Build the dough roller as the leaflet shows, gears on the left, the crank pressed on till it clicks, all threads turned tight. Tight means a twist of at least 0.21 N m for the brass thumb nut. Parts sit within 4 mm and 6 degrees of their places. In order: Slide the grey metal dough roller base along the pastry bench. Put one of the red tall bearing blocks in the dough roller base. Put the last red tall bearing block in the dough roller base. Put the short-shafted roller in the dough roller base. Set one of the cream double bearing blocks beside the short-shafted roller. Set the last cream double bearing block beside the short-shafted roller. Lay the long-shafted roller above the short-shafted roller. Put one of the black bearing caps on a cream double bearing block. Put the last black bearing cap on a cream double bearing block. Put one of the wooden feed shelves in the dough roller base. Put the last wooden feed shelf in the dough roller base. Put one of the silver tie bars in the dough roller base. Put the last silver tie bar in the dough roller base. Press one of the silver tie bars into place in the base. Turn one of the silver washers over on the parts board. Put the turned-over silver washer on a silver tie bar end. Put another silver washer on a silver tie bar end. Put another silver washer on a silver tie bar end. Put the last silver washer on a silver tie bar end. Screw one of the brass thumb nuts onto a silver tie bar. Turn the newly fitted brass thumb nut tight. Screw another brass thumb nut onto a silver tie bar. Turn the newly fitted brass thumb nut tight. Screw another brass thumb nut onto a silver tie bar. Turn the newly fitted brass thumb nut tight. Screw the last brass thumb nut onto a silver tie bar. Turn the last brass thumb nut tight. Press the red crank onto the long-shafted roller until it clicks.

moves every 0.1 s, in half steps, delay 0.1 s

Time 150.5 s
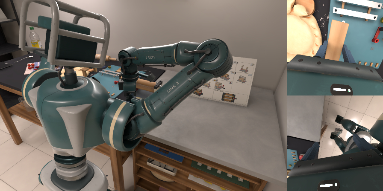C532 R488617409500600500504500400110e547547367 L394643579513597522586501448047e369594494

L507394495500504500500
L519404485500508500500
L544424469500518500500
L569454456499528502500
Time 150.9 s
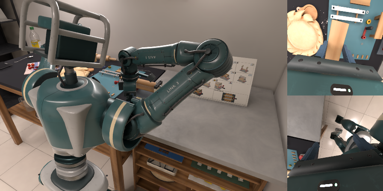C532 R488617409500600500504500400110e547547367 L397621577514597522583500445047e373585494

L583478447500534500500
L588494443498536499500
L585500444498536499500e492494493
L586500442500536500500
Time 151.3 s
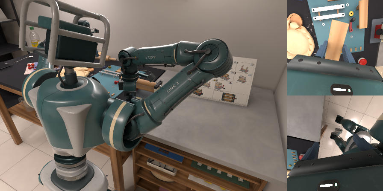C532 R488617409500600500504500400110e547547367 L415617566518597517567501425047e370583493

L589500441500536500500
L589500441498536499500
L586502442498536499500
L586500442498538499500
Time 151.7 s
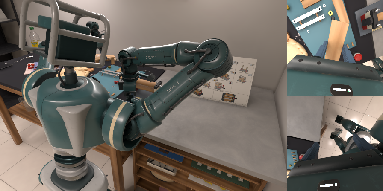C532 R488617409500600500504500400110e547547367 L434617553522597512544500410047e372582493

L585500444500536500500
L589500441500536500500
L586500442500536500500
L586500442498536499500e548488503
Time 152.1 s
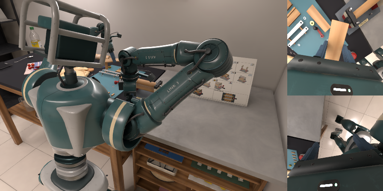C532 R488617409500600500504500400110e547547367 L453617540525597505518500402047e379582495

L585500444498536499500e553492504
L585498444501536498500e557496504
L586500442501536498500
L586498442500536500500
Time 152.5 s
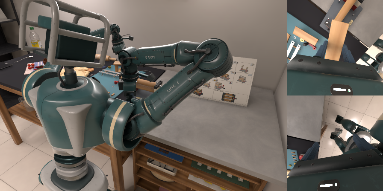C532 R488617409500600500504500400110e547547367 L472617528525597498491500400047e391580496

L586498442500536500500
L586500442500536500500
L576502448500532500500
L565502456499528497500
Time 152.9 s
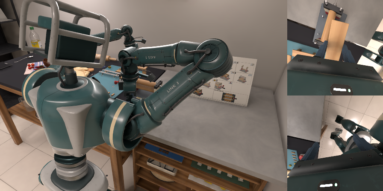C532 R488617409500600500504500400110e547547367 L490617515523597491464500407047e407580494

L540512472499516497500
L517522489500506500500
L504516497
hold
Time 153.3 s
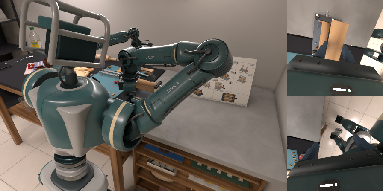C532 R488617409500600500504500400110e547547367 L498620510523597488454500411047e415581493

hold
hold
L501528503499502497500
L501560503
L501578503
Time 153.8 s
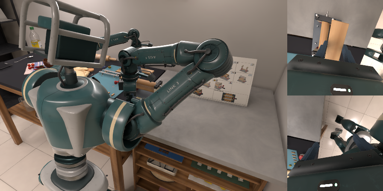C532 R488617409500600500504500400110e547547367 L498622510524596488454500411047e415583493

L500580500
L501578498
L500572500e493528505
L499556502e498518504
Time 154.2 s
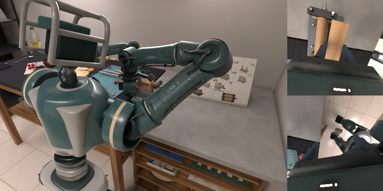C532 R488617409500600500504500400110e547547367 L498640510524596488454500411047e413591496

L500538500
L500518500
hold
L500500500
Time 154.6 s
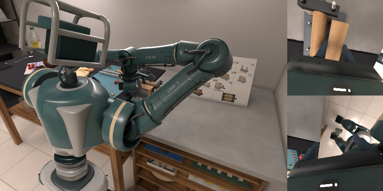C532 R488617409500600500504500400110e547547367 L498649510524596488454500411047e413594496

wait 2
L500506500
L498512499
L498514499
L500510500500498500500
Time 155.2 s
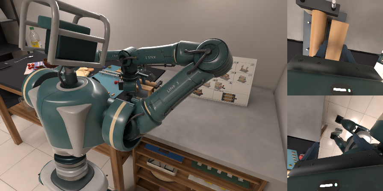C532 R488617409500600500504500400110e547547367 L498650510524596488454500411047e413595496

hold
L500502500
L500500500
hold
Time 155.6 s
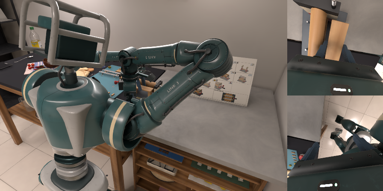C532 R488617409500600500504500400110e547547367 L498652510524596488454500411047e412596496

L500500500
L500508500
L500516500
L500520500
L500518500
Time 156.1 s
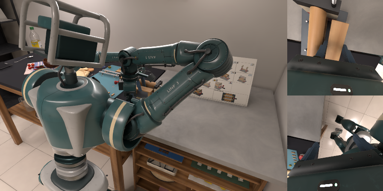C532 R488617409500600500504500400110e547547367 L498653510524596488454500411047e412597496

L500512500
hold
hold
L500502500500500500510
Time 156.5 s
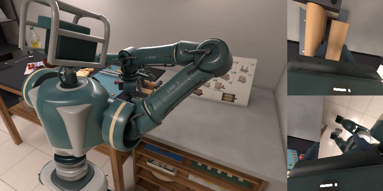C532 R488617409500600500504500400110e547547367 L498656510524596488454500411047e413598496

L499502497500500500506
hold
hold
hold
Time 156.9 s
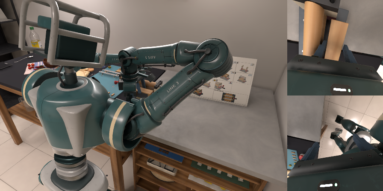C532 R488617409500600500504500400110e547547367 L498656509524596488455500411053e412598496

hold
hold
hold
L500476500
L500450500
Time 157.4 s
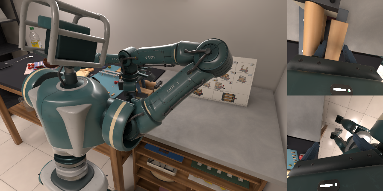C532 R488617409500600500504500400110e547547367 L497656509524596488455500411053e412598496

L500426500
L497416501
L480410507499504502500
L456416515501510503500
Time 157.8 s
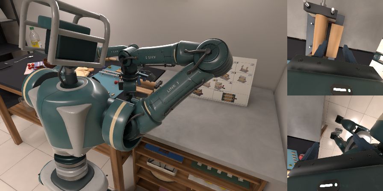C532 R488617409500600500504500400110e547547367 L497639510524596488454500411053e412591496

L425446525504514502500
L402478533505518503500
L393498538504522505500
L396500537504522505500
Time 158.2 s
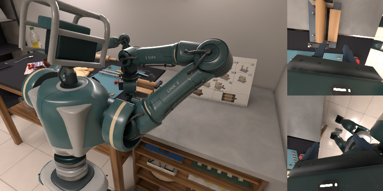C532 R488617409500600500504500400110e548547367 L480629516521597488444502417053e401586497

L394502536504520505500e424496497
L394502536504520505500e424500493
L393500538504520505500e430506491
L393500538506520506500e433508489
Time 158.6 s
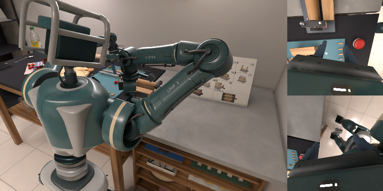C532 R488617409500600500504500400110e548547367 L457630524516598489432503427053e384587497

L394500536506520506500e437508486
L396500537504520505500e442508485
L393502538504520505500e444504481
L393502538504522505500
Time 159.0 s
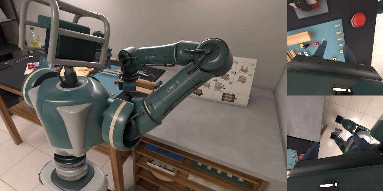C532 R488617409500600500504500400110e548547367 L433630532512599491421503438053e369589494

L396500537504522505500
L393500538506520506500
L395500539506520506500
L393500538506520506500
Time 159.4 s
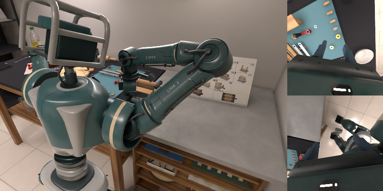C532 R488617409500600500504500400110e547547367 L410630540507600493412503452053e359590490

L396500537505520503500
L393500538505520503500
L393500538506520506500
L395502539506520506500
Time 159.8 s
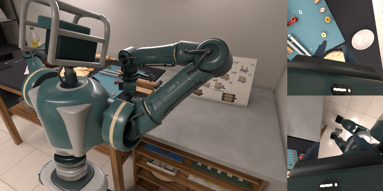C532 R488617409500600500504500400110e548547367 L387630549504600496406503466053e352592486

L404502534504520505500
L415500531504518505500
L437500523505512503500
L459500517504508502500e501492498
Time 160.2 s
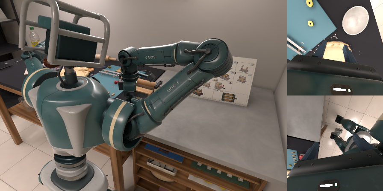C532 R488617409500600500504500400110e547547367 L367630556501600499402501479053e350592485

L482500508
hold
L500500500
hold
B500500499
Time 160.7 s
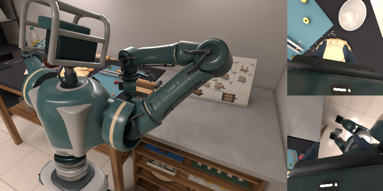C532 R488617409500600500504500400110e547547367 L363630557500600500402500481053e350591485

B499501493
B499503481
B498504468
B497505455
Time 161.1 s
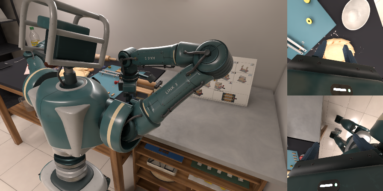C532 R488617408500600500500500400110e546547364 L369630560500600500401500485053e352591487

B497507444
B496508436
B496509430
B496509427
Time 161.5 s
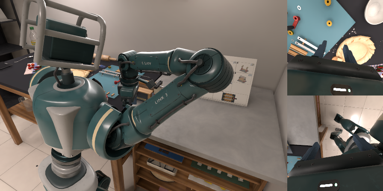C532 R488617399500600500483500401110e539547347 L398630569500600500400500502053e367591500

B496510426
B496509427
B496509431
B496508438
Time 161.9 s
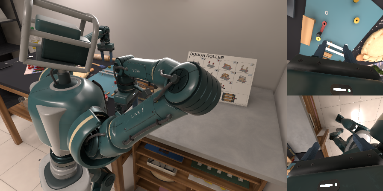C532 R486617387500600500461500408110e525547326 L436630574500600500403500524053e391591513

B497506448
B498505459
B498504471
B499502485
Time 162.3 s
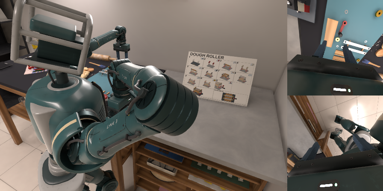C532 R484617380500600500448500414110e511547312 L462630572500600500408500538053e410591519

hold
hold
hold
hold
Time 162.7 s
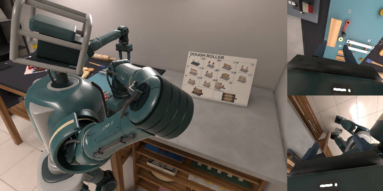C532 R484617380500600500447500415110e509547310 L464630572500600500408500540053e413591519

L508524498500502500509
L518548496
L513564498
L504570500
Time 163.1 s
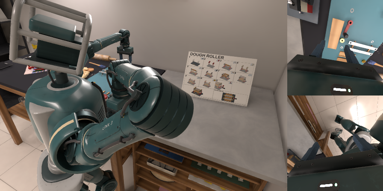C532 R484617380500600500447500415110e509547310 L467637571500600500409500541062e413593520

L500570500
L500566500
L500554500
L500538500
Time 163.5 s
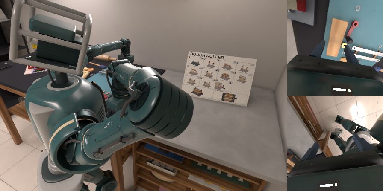C532 R483617380500600500447500415110e509547310 L467651571500600500409500541062e412598520

L500528500
L500524500
L500514500
L500504500
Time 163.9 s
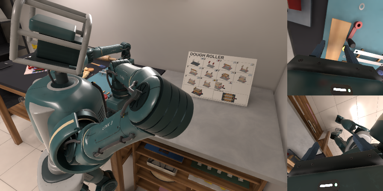C532 R483617380500600500447500415110e509547310 L467657571500600500409500541062e411600520

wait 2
L500500500500502500460
L500500500500502500460
L500500500500500500460
L500500500500500500460
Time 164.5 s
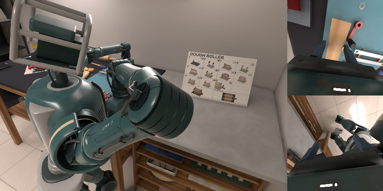C532 R483617380500600500447500415110e509547310 L467658571500600500409500542053e411600520

L500500500500500500490
L500500500500500500490
L500500500500500500490
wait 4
L500478500
L500454500
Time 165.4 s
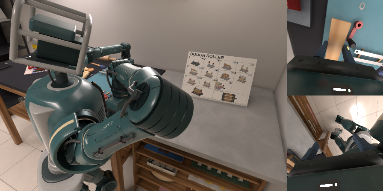C532 R483617380500600500447500415110e509547310 L467657571500600500409500541047e411600520

L500436500
L500424500
L500410500
L500398500499498502500
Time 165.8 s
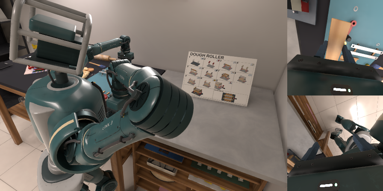C532 R483617380500600500447500415110e509547310 L467643571501600500409500541047e412597520

L503394495499496502500
L509402491502492501500
L520426484502480501500e526462494
L529456475500468500500
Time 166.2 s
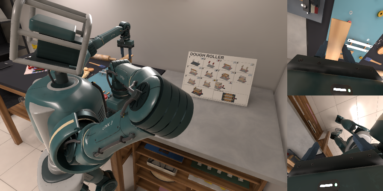C532 R483617380500600500447500415110e509547310 L468621570500600500407500536047e417589519

L534482471500464500500
L537496470500464500500
L537500470500464500500
L537500470498466499500
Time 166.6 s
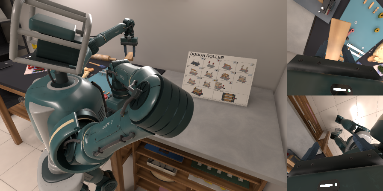C532 R483617380500600500447500415110e509547311 L476617564500600501401500510047e420586518

L537500470498466499500
L536500472500464500500
L537500470500464500500
L537498470500464500500
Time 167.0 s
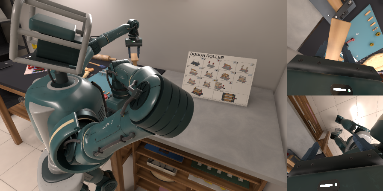C532 R483617380500600500447500415110e509547311 L483617557500600500401500483047e424585518

L536498472500464500500
L534500471500464500500
L535502469500464500500
L537500470500464500500
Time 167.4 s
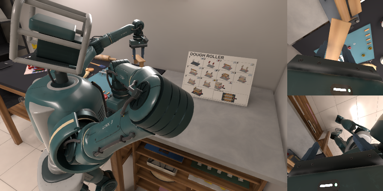C532 R483617380500600500447500415110e509547311 L491617551499600500410500457047e428585517

L537498470500464500500
L534498471499464497500
L535500469499464497500
L536500472500464500500
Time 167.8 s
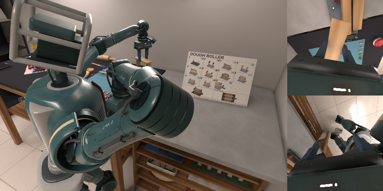C532 R484617380500600500447500415110e509547311 L499617544500600500425500434047e433585515

L537500470500464500500
L534500471500466500500e526488489
L532500474500468500500
L529502477500472500500
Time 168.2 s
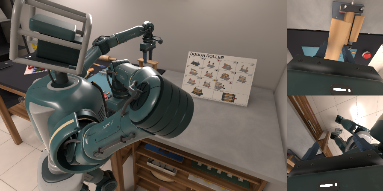C532 R483617380500600500447500415110e509547311 L507617538500600500444500417047e438583513

L518514484500482500500
L508522493500492500500
L500516500
hold
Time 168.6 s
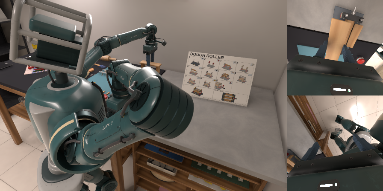C532 R484617380500600500447500415110e509547310 L510620535500600500454500411047e441584512

L500500500
hold
L500504500
L500530500
L502556501499500497500
